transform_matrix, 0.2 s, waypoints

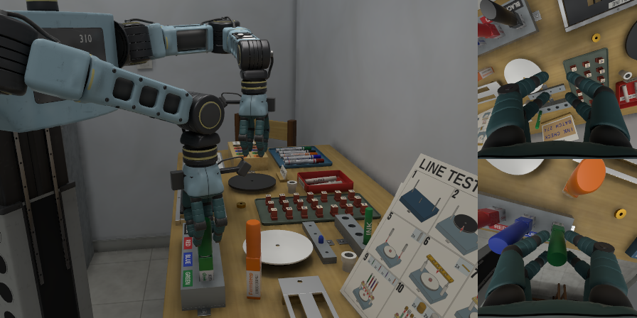R 464 -47 138, 0 0 -100, 76 -65 0, 20, tips 19 -19 131, 19 18 131, -19 18 131, -19 -18 131. L 417 255 214, 0 0 -100, -26 96 0, 25, tips 19 21 131, 19 -20 131, -19 -20 131, -19 21 131. Base. Camera 865 -627 487, -47 84 -29, 88 48 -2
right matrix: 0.645 0.764 -0.003 0.464 0.764 -0.645 0.002 -0.047 0.000 -0.004 -1.000 0.138; gripper: 0.020; thumb: 0.019 -0.019 0.131; index: 0.019 0.018 0.131; middle: -0.019 0.018 0.131; ring: -0.019 -0.018 0.131
left matrix: -0.965 -0.264 0.004 0.417 -0.264 0.965 -0.001 0.255 -0.004 -0.002 -1.000 0.214; gripper: 0.025; thumb: 0.019 0.021 0.131; index: 0.019 -0.020 0.131; middle: -0.019 -0.020 0.131; ring: -0.019 0.021 0.131
base: 0.000 0.000 0.000

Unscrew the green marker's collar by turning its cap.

right matrix: 0.971 -0.237 -0.001 0.463 -0.237 -0.971 0.004 -0.047 -0.002 -0.004 -1.000 0.139; gripper: 0.021; thumb: 0.019 -0.020 0.131; middle: -0.019 0.019 0.131
left matrix: -0.963 -0.269 0.008 0.417 -0.269 0.963 -0.002 0.255 -0.007 -0.004 -1.000 0.214; thumb: 0.019 0.021 0.130
